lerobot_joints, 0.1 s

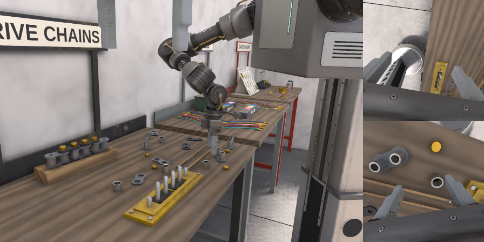R joints 67 31 -126 135 -67 -48 14, 232 -242 75, 0 0 -100, 6 100 0, 76. L joints 140 44 -136 109 -71 30 -164, 481 380 448, -1 0 -100, 77 -64 0, 110. Torso joints 932. Base. Camera 470 760 440, -11 -96 -25, -99 11 3
{"right_j1.pos": 67.0, "right_j2.pos": 31.0, "right_j3.pos": -126.4, "right_j4.pos": 135.5, "right_j5.pos": -67.1, "right_j6.pos": -47.8, "right_j7.pos": 14.4, "right_grip.pos": 69, "left_j1.pos": 139.8, "left_j2.pos": 43.5, "left_j3.pos": -136.4, "left_j4.pos": 108.7, "left_j5.pos": -71.5, "left_j6.pos": 29.8, "left_j7.pos": -164.4, "left_grip.pos": 100, "t1.pos": 931.8, "forward.pos": 0.0, "left.pos": 0.0, "turn_left.pos": 0.0}

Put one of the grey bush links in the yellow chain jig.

{"right_j1.pos": 62.7, "right_j2.pos": 38.9, "right_j3.pos": -127.1, "right_j4.pos": 137.4, "right_j5.pos": -64.9, "right_j6.pos": -53.6, "right_j7.pos": 1.4, "right_grip.pos": 69, "left_j1.pos": 139.8, "left_j2.pos": 43.6, "left_j3.pos": -136.4, "left_j4.pos": 108.7, "left_j5.pos": -71.5, "left_j6.pos": 29.7, "left_j7.pos": -164.5, "left_grip.pos": 100, "t1.pos": 931.5, "forward.pos": 0.2, "left.pos": 0.0, "turn_left.pos": 0.0}
